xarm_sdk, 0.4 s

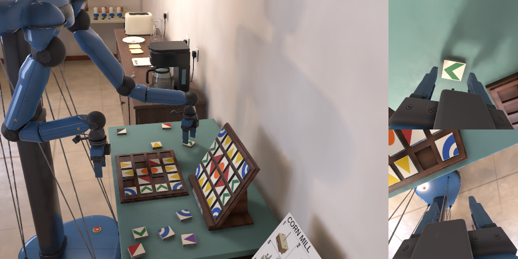R 220 -222 132, 0 0 -100, 0 -100 0, 66. L 595 191 42, 0 0 -100, -50 -87 0, 66. Base. Camera 521 -1541 1059, 5 87 -49, 100 -4 4
right.set_servo_cartesian([220.1, -222.0, 131.8, -180.0, -0.1, 0.2])
right.set_gripper_position(597)
left.set_servo_cartesian([595.4, 191.4, 42.0, -180.0, 0.0, -30.1])
left.set_gripper_position(598)
base.move(0.0, 0.0, 0.0)

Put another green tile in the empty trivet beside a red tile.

left.set_servo_cartesian([595.7, 191.4, 20.4, -180.0, 0.1, -30.4])
left.set_gripper_position(399)
